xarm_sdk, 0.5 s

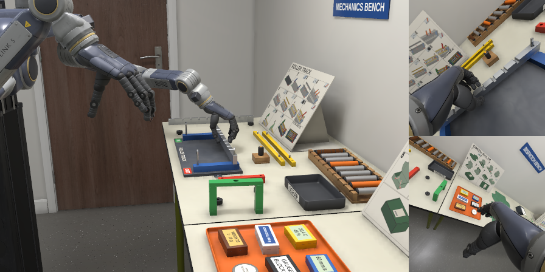R 419 -418 308, 0 0 -100, 100 0 0, 96, tips 15 -12 123, 21 106 124, 4 106 125, -13 107 122, -28 104 102. L 568 256 57, 4 -2 -100, -99 -11 -4, 25, tips 15 -27 124, 21 -67 125, 4 -67 125, -13 -68 122, -27 -69 109. Base. Camera 691 -1272 511, -12 95 -28, 99 12 -2
right.set_servo_cartesian([418.6, -418.1, 308.4, -179.9, -0.1, 90.0])
right.set_gripper_position(850)
right.move_thumb(14.9, -12.0, 123.1)
right.move_index(21.1, 105.7, 124.2)
right.move_middle(3.9, 106.3, 125.3)
right.move_ring(-12.5, 106.7, 121.6)
right.move_little(-28.1, 104.4, 102.2)
left.set_servo_cartesian([568.1, 256.5, 57.0, -177.7, -1.7, -83.9])
left.set_gripper_position(222)
left.move_thumb(14.9, -26.7, 124.4)
left.move_index(20.8, -66.9, 125.5)
left.move_middle(4.1, -66.7, 125.3)
left.move_ring(-13.0, -67.7, 121.7)
left.move_little(-27.3, -69.3, 108.9)
base.move(0.0, 0.0, 0.0)

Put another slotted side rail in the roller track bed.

right.set_servo_cartesian([418.6, -418.1, 308.5, -179.9, -0.2, 90.0])
left.set_servo_cartesian([569.7, 284.0, 92.8, -178.0, -2.0, -78.3])
left.set_gripper_position(298)
left.move_thumb(14.8, -22.7, 124.4)
left.move_index(20.7, -70.9, 125.5)
left.move_middle(4.1, -71.7, 125.3)
left.move_ring(-13.0, -71.7, 121.7)
left.move_little(-27.3, -74.3, 108.9)
base.move(0.0, -0.1, 0.0)
